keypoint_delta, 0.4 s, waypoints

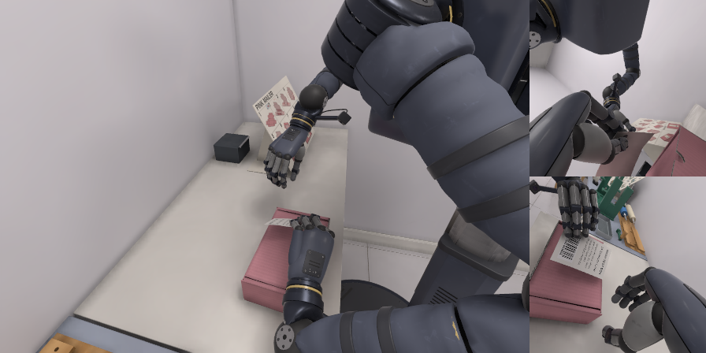R 46 391 556, -9 99 -11, -64 -14 -76, 34, tips 15 23 124, 21 71 125, 4 72 125, -13 72 122, -28 74 109. L 80 402 385, -4 37 93, -40 84 -35, 0, tips 15 -40 124, 20 -52 126, 4 -51 124, -12 -48 122, -27 -49 109. Base. Camera 543, -2 56 83, 100 4 0

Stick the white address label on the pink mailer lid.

R500505478501499507514504508t500500500i500501500m500500500r500500500l500500500 L501509504499503497499504498t501489496i500507497m500502499r500501500l500500500 B500500500
